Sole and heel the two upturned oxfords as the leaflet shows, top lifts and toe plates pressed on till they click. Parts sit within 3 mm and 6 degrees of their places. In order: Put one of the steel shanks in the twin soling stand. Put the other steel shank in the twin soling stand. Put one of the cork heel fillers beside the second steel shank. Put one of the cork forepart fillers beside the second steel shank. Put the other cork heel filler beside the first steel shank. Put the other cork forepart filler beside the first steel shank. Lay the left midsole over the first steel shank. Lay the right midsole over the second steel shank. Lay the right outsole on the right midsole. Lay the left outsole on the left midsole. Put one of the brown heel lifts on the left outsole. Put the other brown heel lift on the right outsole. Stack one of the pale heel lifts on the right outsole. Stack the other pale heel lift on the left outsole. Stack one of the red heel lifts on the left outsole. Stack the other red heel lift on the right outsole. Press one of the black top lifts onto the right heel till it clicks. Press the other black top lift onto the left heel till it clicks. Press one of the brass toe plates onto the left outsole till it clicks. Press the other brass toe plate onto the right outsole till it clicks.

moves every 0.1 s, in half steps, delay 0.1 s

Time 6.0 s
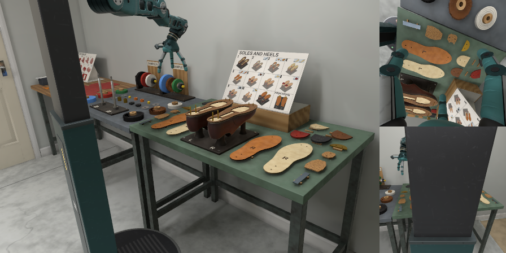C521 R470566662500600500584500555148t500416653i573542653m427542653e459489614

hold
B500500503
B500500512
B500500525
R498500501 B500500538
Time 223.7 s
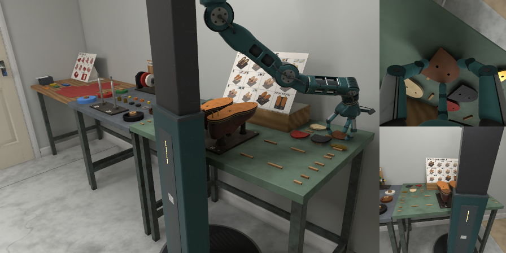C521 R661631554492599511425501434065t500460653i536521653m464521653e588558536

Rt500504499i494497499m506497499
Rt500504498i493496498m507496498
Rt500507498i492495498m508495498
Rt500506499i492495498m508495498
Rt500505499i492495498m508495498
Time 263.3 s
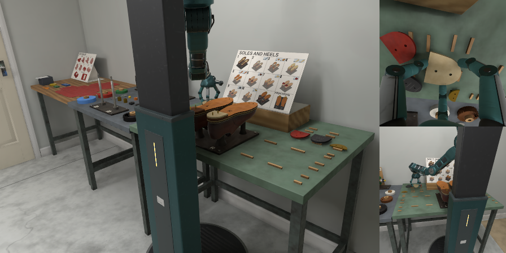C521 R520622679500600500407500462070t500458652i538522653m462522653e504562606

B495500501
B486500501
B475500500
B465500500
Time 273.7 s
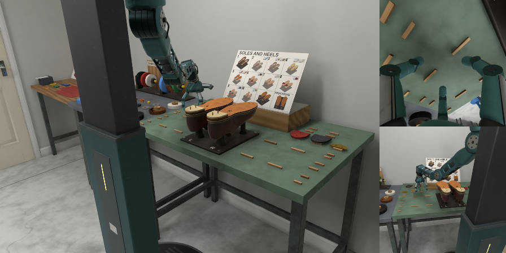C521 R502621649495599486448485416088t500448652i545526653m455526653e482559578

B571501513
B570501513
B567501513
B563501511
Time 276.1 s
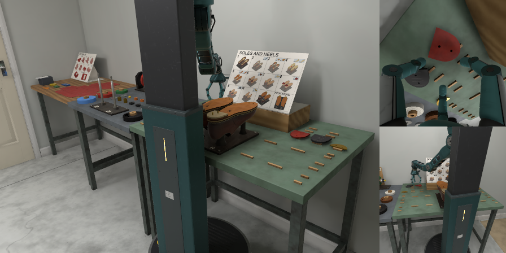C521 R539621696496599486454486412078t500453652i541524653m459523652e520560623

R543522488t500504499i495497499m505497499
R523532494t500496501i504502501m496502501
R507538498
R500532500t500495501
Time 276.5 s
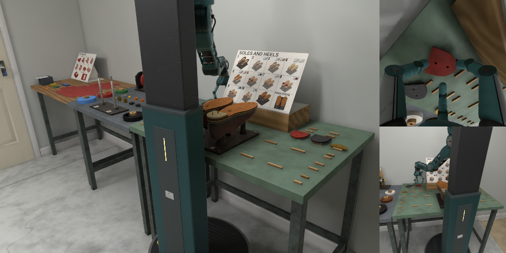C521 R545627694496599486454486412071t500455652i538522652m463522652e522560623

R500522500
R500510500
hold
hold
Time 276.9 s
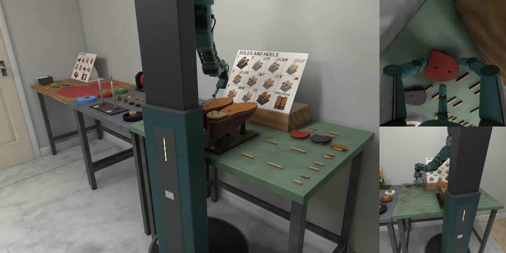C521 R545630694496599487454487412076t500454652i540523652m461523652e522559623

hold
R498506499
R499510498499500502500
hold
hold
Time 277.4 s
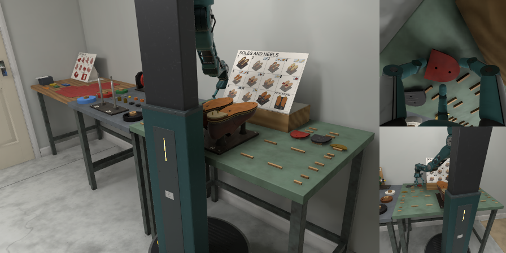C521 R545632694496599486454486412076t500454652i540523652m460523652e523559623

hold
Rt500505500i496497500m504498500
hold
Rt500505500m504498500
Rt500505500i496497500m504497500
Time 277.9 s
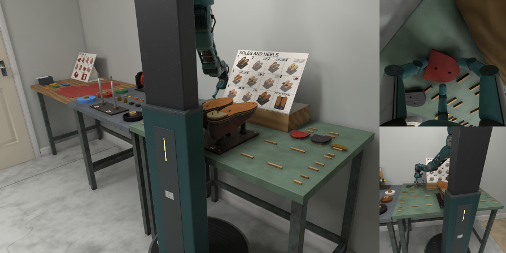C521 R545631694496599486454486412068t500458652i537521653m463521653e523559623

Rt500505500i496497500m504497500
Rt500505500i496497500m504497500
Rt500505500i501500500m499500500
Rt500505500
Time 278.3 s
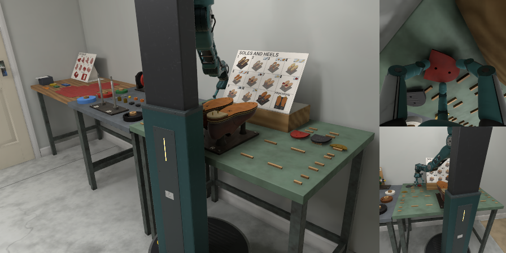C521 R545631694496599486454486412060t500463652i534519653m466519653e523559623

Rt500505500
Rt500505500
Rt500505500
Rt500502499i497498499m503498499
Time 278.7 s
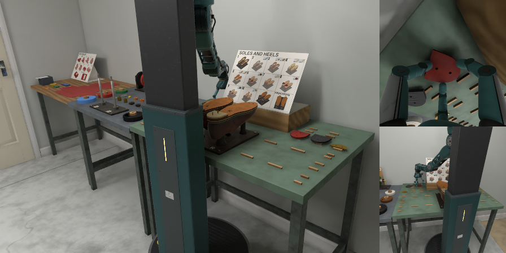C521 R545631694496599487454486412060t500468653i535520653m464521653e523559623

Rt500504498i492495498m508495498
Rt500508497i487493497m513493497
Rt500509497i488493497m513493497
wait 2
R500498500
R500492500
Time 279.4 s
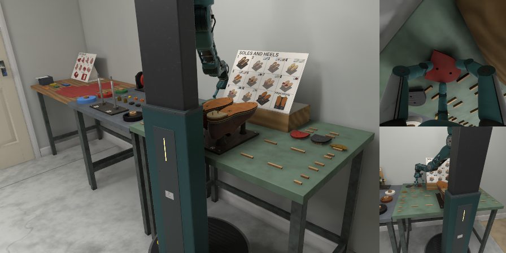C521 R545631694496599486454486412056t500468652i533519652m466519652e523559623

R499480504
R494468506
R477458526
R460458542
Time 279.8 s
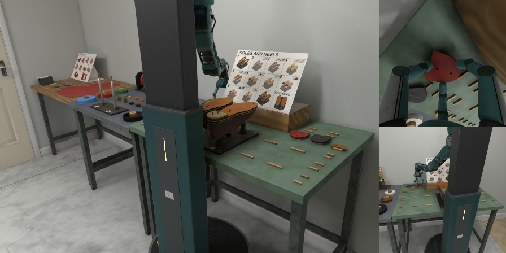C521 R544627695496599486454486412056t500468652i533519652m466519652e522558625

R459472544
R469488532
R485496516
R496498505
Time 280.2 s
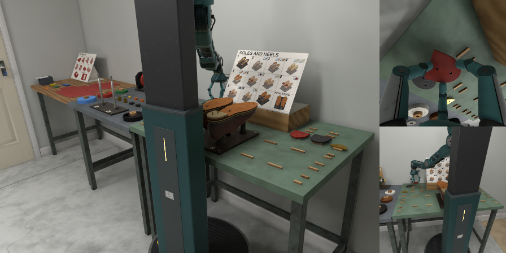C521 R537622702496599486454486412056t500468652i533519652m466519652e519552631

hold
hold
hold
B495500499
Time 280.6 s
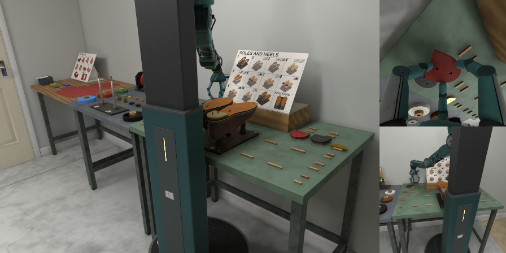C521 R536621703496599486454486412056t500468652i533519652m466519652e519551631

B487500498
B477500496
B468500494
B459500492
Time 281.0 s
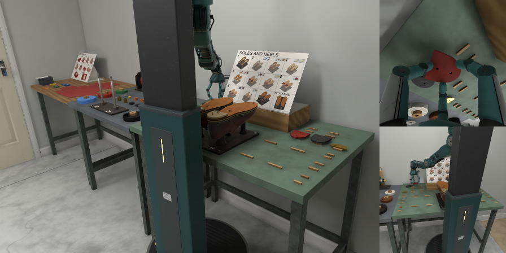C521 R534622698495599486454485413056t500468652i533519652m466519652e515551624

B451501490
B445501489
B439501489
B435501490
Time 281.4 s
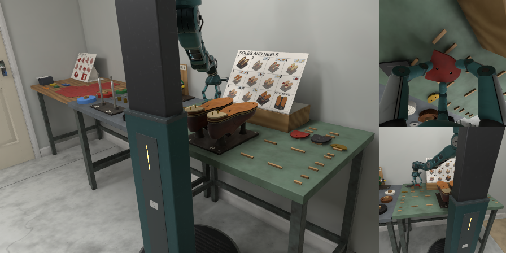C521 R524622680495599486451486414056t500468652i533519652m466519652e503551606

B432501488
B430501488
B429501487
B429501487
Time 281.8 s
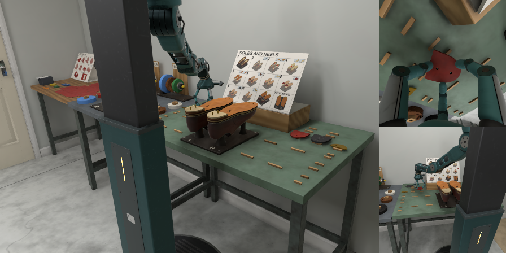C521 R510621656495599487448486416056t500468652i533519652m466519652e486551583

B431501488
B435501489
B440501490
B446500491
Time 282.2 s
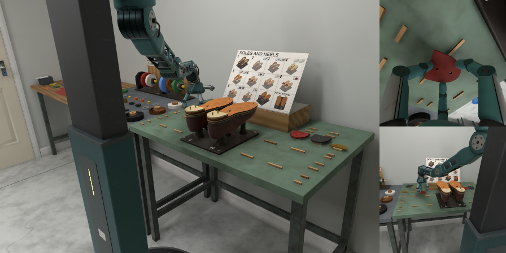C521 R496621633494599487445486418056t500468652i533519652m466519652e469551562

B452500492
B460500492
B468500492
B478500495
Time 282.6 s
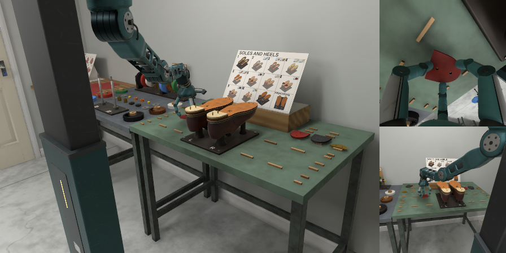C521 R486621620494599487443486419056t500468652i533519652m466519652e460551551

B487500497
hold
hold
hold
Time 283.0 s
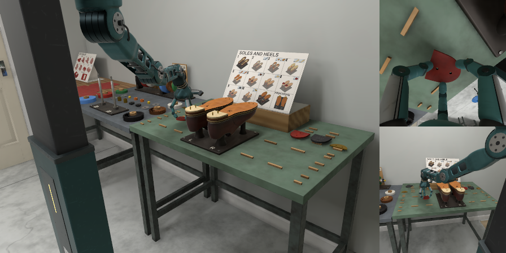C521 R483621615494599487442486420056t500468652i533519652m466519652e456551546

hold
hold
R500488494500502500500
R502478488501504498500
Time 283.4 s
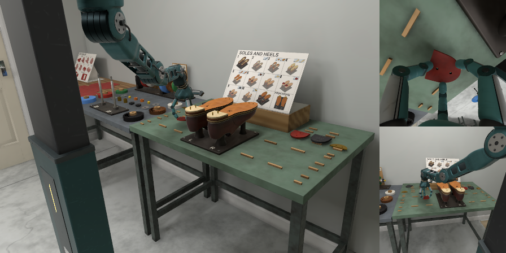C521 R484621615494599487442486420056t500468652i533519652m466519652e456551546

R505462476502506499500
R507444464503510497500
R507428450505514497500
R507418444505516497500
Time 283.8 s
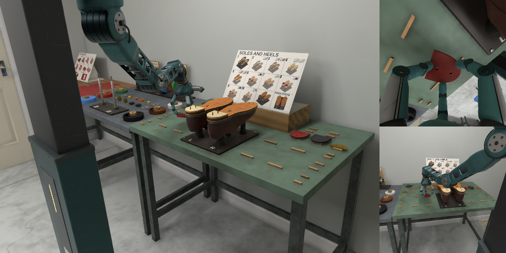C521 R485612609495599490437489423056t500468652i533519652m466519652e455561538

R506416439505516497500
R507418437503516497500
R506424433504518495500
R505430430504520495500
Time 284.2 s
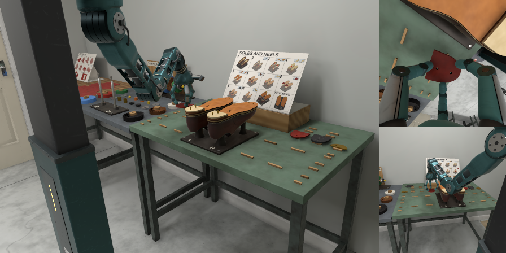C521 R486595596497600495428494430056t500468652i533519652m466519652e454567531

R501450427506522495500
R500472431505520497500
R499490448503516497500
R502496467501510498500
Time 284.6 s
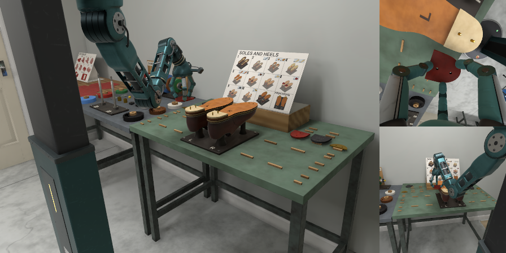C521 R486586582500600500419500441056t500468652i533519652m466519652e453572525

R500500485
hold
hold
hold
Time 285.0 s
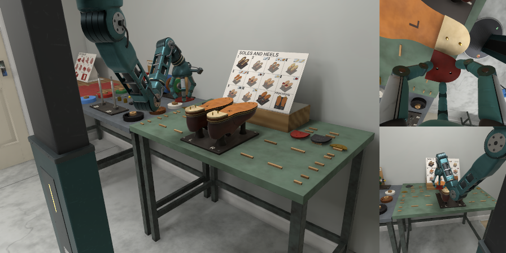C521 R486586579500600500417500444056t500468652i533519652m466519652e453573524

R506500494
R515500484
R530500470
R542500459
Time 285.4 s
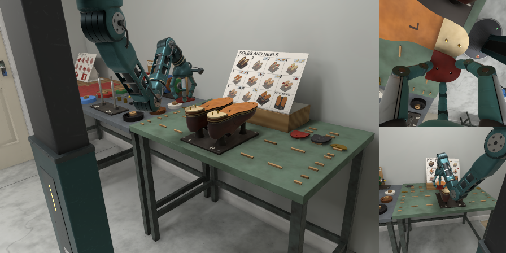C521 R488586577500600500417500444056t500468652i533519652m466519652e454573522

R545504455
R540508460
R525510474
R510512488
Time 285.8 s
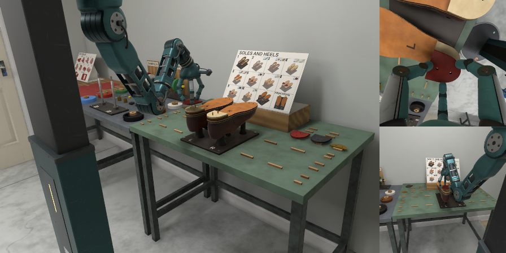C521 R497587568500600500417500444056t500468652i533519652m466519652e457575517

R503508497
hold
hold
R500500500
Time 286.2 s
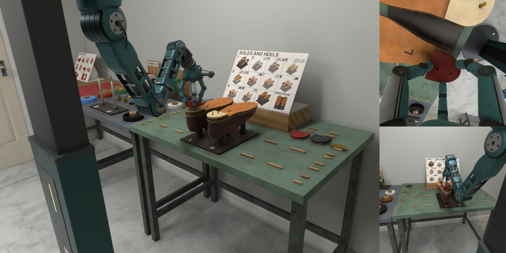C521 R497588567500600500417500444056t500468652i533519652m466519652e457575516

hold
R500504500
R500508500
R500510500
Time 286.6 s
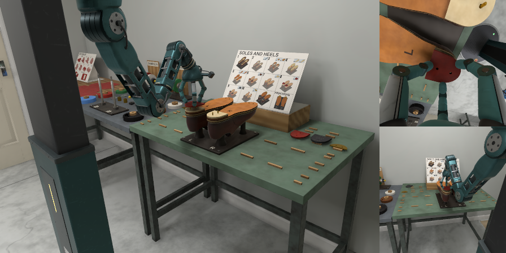C521 R497589567500600500417500444056t500468652i533519652m466519652e457575516

R500512500
R500514500
R500514500
R500510500
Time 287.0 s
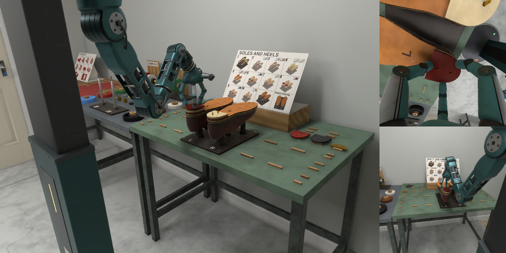C521 R498592567500600500417500444056t500468652i533519652m466519652e456577515

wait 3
Rt500507498i489494497m511494497
Rt500499499i496498499m504498499
Rt500489500i504502500m496502500
Rt500485500i507504500m493504500
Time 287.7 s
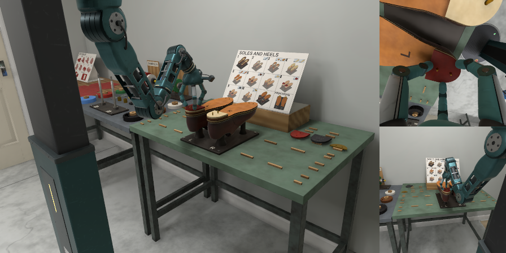C521 R497592567500600500417500444057t500468652i533519652m466519652e456577514

Rt500487501i508505501m492505501
Ri505503500m495503500
hold
hold
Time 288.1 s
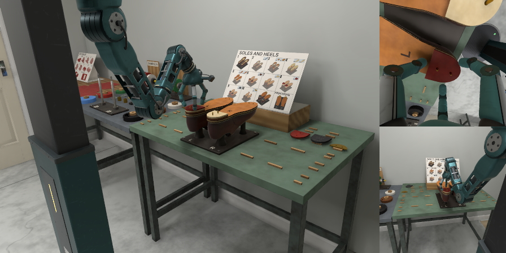C521 R498592567500600500417500444077t500453653i541523652m459523652e456577514

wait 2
R501486502504504501500t500494500i505503500m495503500
R501472509507510504500t500493500i506503500
R509464526519526514500m495503500
R516466545530544524500
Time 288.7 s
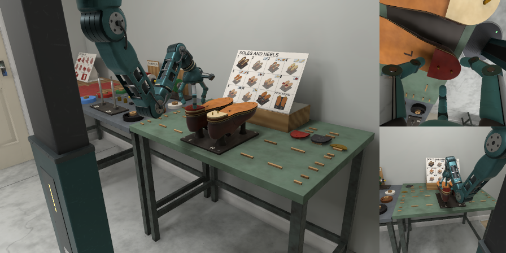C521 R498589568499600503416501447085t500449653i544525652m456525652e457576516

R527470561543558532500
R538472568548566536500
R549470565551572539500
R558468562550572541500
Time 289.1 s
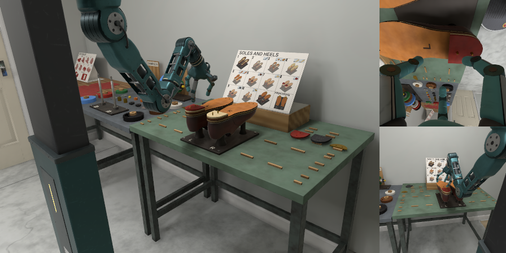C521 R504582583484591539401488488090t500447653i546527652m454527652e466571519

R569466555550572541500
R578464547550574541500
R588462533548574542500
R595462523548574542500
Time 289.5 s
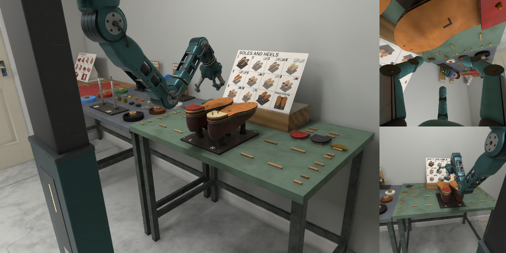C521 R519574595491565575414456528090t500447653i546527652m454527652e473567518

R603464511548574542500
R607470497545574543500
R610476482545574545500
R612482470545574545500
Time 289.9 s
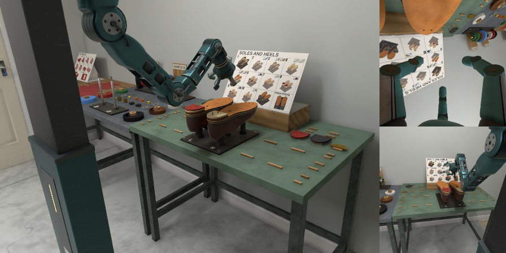C521 R539567597516541590448426543090t500447653i546527652m454527652e478565517

R610492456543574545500
R609498446543576545500
R602508433542576546500
R597518423542574546500
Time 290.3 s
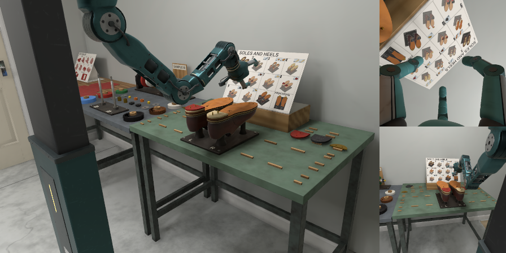C521 R566564586558523578504403526090t500447653i546527652m454527652e485562512

R587530414540574546500
R579538407540576546500
R566548401540576548500
R554556399539574550500
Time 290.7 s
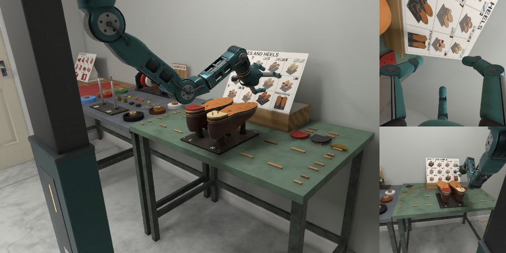C521 R583570569582527551537408490090t500447653i546527652m454527652e488561509

R540564397539574550500
R527568398537574549500
R513572402537574549500
R502576406537576549500
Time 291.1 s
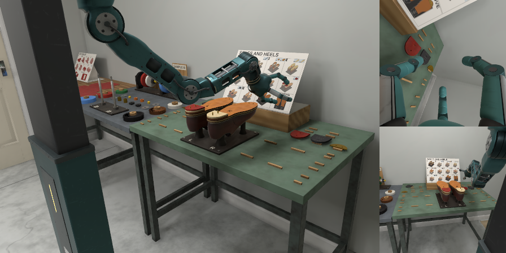C521 R592584546586548515547434442090t500447653i546527652m454527652e492560503

R487578412537576549500
R477576420535574550500
R465576429535574550500
R457572436537574551500
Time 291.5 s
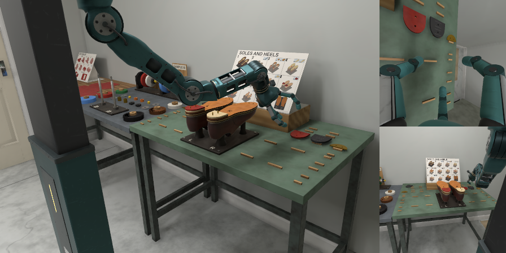C521 R589603525560579488518472406090t500447653i546527652m454527652e495560497

R449568447537574551500
R446560456535572550500
R449550470530566545500
R456540480526556539500
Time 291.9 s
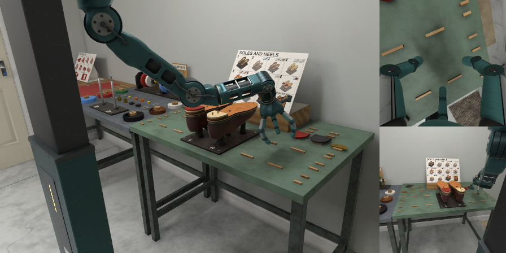C521 R577617515520598490471496404090t500447653i546527652m454527652e496560491

R469526491518540529500
R480514496514524517500
R490506499506512508500
hold
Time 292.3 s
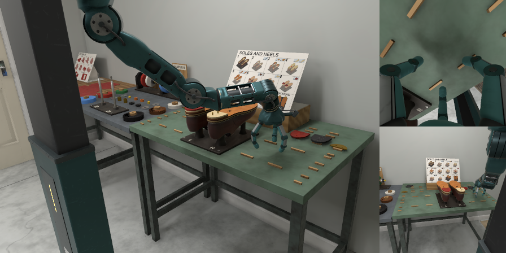C521 R571622513501600500449500414090t500447653i546527652m454527652e496560489

hold
hold
B501500500
B507500500
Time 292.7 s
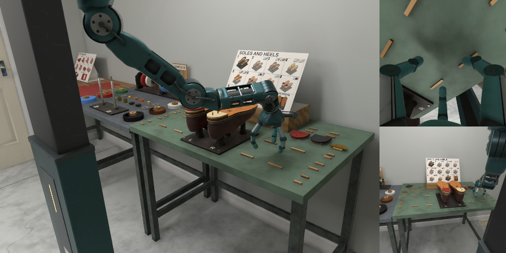C521 R571622513500600500447500415090t500447653i546527652m454527652e496560489

B517500500
B530500500
B542500501
B552500501
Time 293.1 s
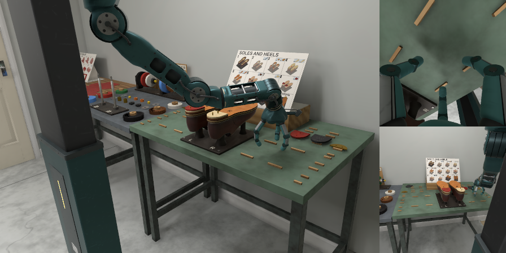C521 R576622518500600501447501415090t500447653i546527652m454527652e501560493

R505504504 B560500501
B564500500
B565500500
B564500500
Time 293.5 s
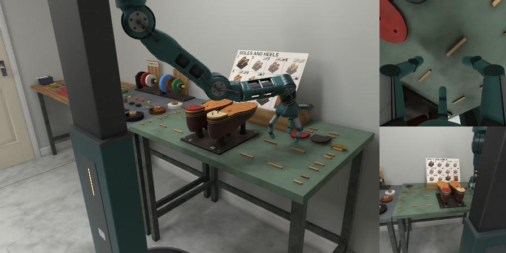C521 R598622539500600500447500415090t500447653i546527652m454527652e524560514

B561500500
B555500500
B547500500
B537500500
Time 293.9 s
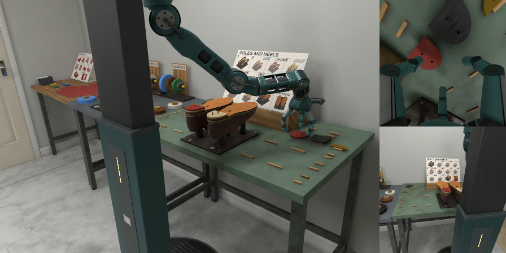C521 R614623554500600500447500415090t500447653i546527652m454527652e537560527

B524500500
B511500500
hold
hold
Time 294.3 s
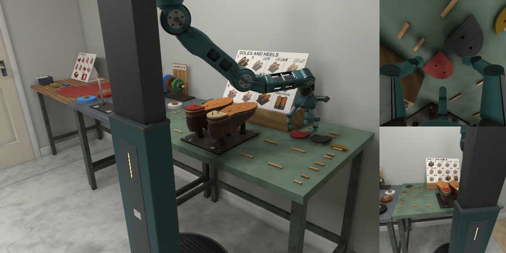C521 R620623560499600500447500415090t500447653i546527652m454527652e546560535

hold
hold
hold
R494510506500506500500
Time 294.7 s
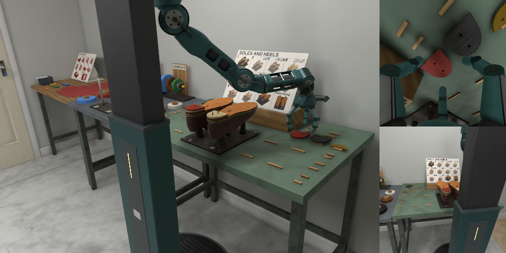C521 R620622559500600500447500415090t500447653i546527652m454527652e545560535

R483518509500510500500
R480534511500510500500
R484546510501508498500
R491542508
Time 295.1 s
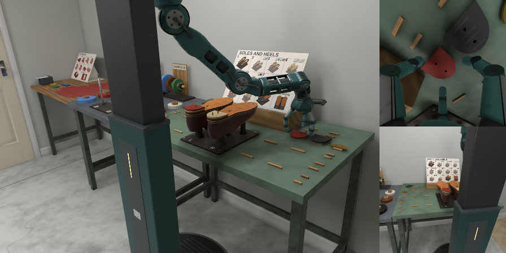C521 R617629561500600501441501419090t500447653i546527652m454527652e542563536

R497530503500502500500
R500514500
hold
hold
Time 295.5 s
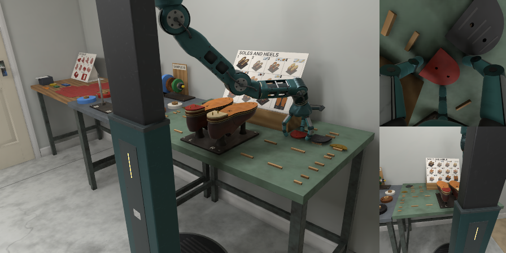C521 R616633562500600501441501419090t500447653i546527652m454527652e542564536

R500498500
Rt500503500i497498500m503498500
Rt500505500i495497500m505497500
hold
Rt500505500i496497500m504497500
